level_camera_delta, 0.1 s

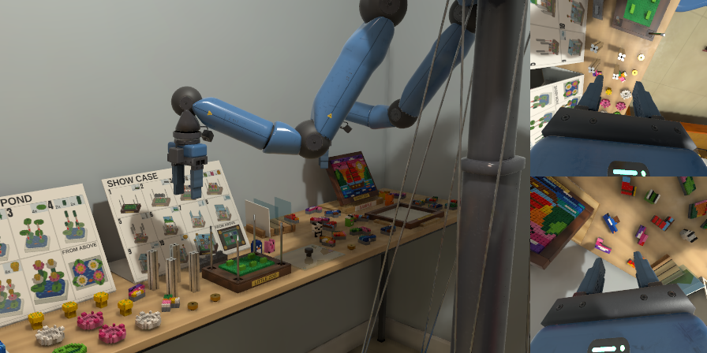R 215 397 2077, 0 100 0, 0 0 -100, 52. L -195 335 1385, -3 100 0, 76 2 -65, 53. Base. Camera 603, 0 21 98, 100 0 0

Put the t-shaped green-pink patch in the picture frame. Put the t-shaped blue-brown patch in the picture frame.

R502500500500500500500 L501499500500500500500 B510513500
